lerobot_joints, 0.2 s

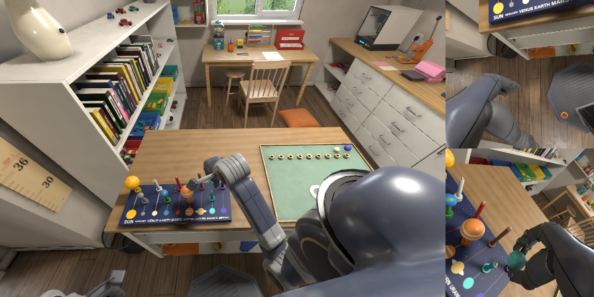R joints -7 4 -6 124 -8 -92 11, 415 -150 182, 0 -1 -100, 100 -2 0, 29, tips 15 24 125, 24 68 126, 6 69 125, -10 42 58, -22 42 52. L joints 10 -25 0 140 0 -110 0, 187 214 136, -52 -9 -85, -84 -14 53, 96, tips 15 12 123, 21 -106 124, 4 -106 125, -13 -107 122, -28 -104 102. Torso joints 649. Base. Head -26 48. Camera 102 -35 728, 60 -30 -74, -45 -90 0
{"right_j1.pos": -6.8, "right_j2.pos": 4.1, "right_j3.pos": -5.9, "right_j4.pos": 124.1, "right_j5.pos": -8.2, "right_j6.pos": -91.7, "right_j7.pos": 10.6, "right_grip.pos": 30, "right_thumb_x.pos": 15.1, "right_thumb_y.pos": 24.3, "right_thumb_z.pos": 124.6, "right_index_x.pos": 23.8, "right_index_y.pos": 68.0, "right_index_z.pos": 125.7, "right_middle_x.pos": 6.0, "right_middle_y.pos": 68.8, "right_middle_z.pos": 125.3, "right_ring_x.pos": -9.6, "right_ring_y.pos": 41.5, "right_ring_z.pos": 57.8, "right_little_x.pos": -21.8, "right_little_y.pos": 41.6, "right_little_z.pos": 52.0, "left_j1.pos": 10.1, "left_j2.pos": -24.9, "left_j3.pos": 0.3, "left_j4.pos": 140.2, "left_j5.pos": 0.3, "left_j6.pos": -110.2, "left_j7.pos": -0.3, "left_grip.pos": 100, "left_thumb_x.pos": 15.0, "left_thumb_y.pos": 12.0, "left_thumb_z.pos": 123.1, "left_index_x.pos": 21.1, "left_index_y.pos": -105.7, "left_index_z.pos": 124.2, "left_middle_x.pos": 4.0, "left_middle_y.pos": -106.2, "left_middle_z.pos": 125.3, "left_ring_x.pos": -12.5, "left_ring_y.pos": -106.9, "left_ring_z.pos": 121.5, "left_little_x.pos": -28.1, "left_little_y.pos": -104.4, "left_little_z.pos": 102.2, "t1.pos": 648.6, "forward.pos": 0.0, "left.pos": 0.0, "turn_left.pos": 0.0, "pan.pos": -26.4, "tilt.pos": 48.0}

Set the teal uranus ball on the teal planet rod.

{"right_j1.pos": -7.4, "right_j2.pos": 2.7, "right_j3.pos": -6.5, "right_j4.pos": 122.3, "right_j5.pos": -7.3, "right_j6.pos": -88.9, "right_j7.pos": 10.1, "right_grip.pos": 15, "right_thumb_x.pos": 15.3, "right_thumb_y.pos": 31.7, "right_thumb_z.pos": 123.2, "right_index_x.pos": 22.9, "right_index_y.pos": 64.0, "right_index_z.pos": 124.8, "right_middle_x.pos": 6.0, "right_middle_y.pos": 65.2, "right_middle_z.pos": 124.3, "right_ring_x.pos": -9.7, "right_ring_y.pos": 41.7, "right_ring_z.pos": 57.7, "right_little_x.pos": -21.3, "right_little_y.pos": 40.8, "right_little_z.pos": 52.7, "left_j1.pos": 10.1, "left_j2.pos": -24.9, "left_j3.pos": 0.2, "left_j4.pos": 140.2, "left_j5.pos": 0.3, "left_j6.pos": -110.2, "left_j7.pos": -0.3, "left_grip.pos": 100, "left_thumb_x.pos": 15.0, "left_thumb_y.pos": 12.0, "left_thumb_z.pos": 123.1, "left_index_x.pos": 21.1, "left_index_y.pos": -105.7, "left_index_z.pos": 124.2, "left_middle_x.pos": 4.0, "left_middle_y.pos": -106.2, "left_middle_z.pos": 125.3, "left_ring_x.pos": -12.5, "left_ring_y.pos": -106.9, "left_ring_z.pos": 121.5, "left_little_x.pos": -28.1, "left_little_y.pos": -104.4, "left_little_z.pos": 102.2, "t1.pos": 648.6, "forward.pos": -0.1, "left.pos": -0.2, "turn_left.pos": 0.0, "pan.pos": -26.4, "tilt.pos": 47.9}
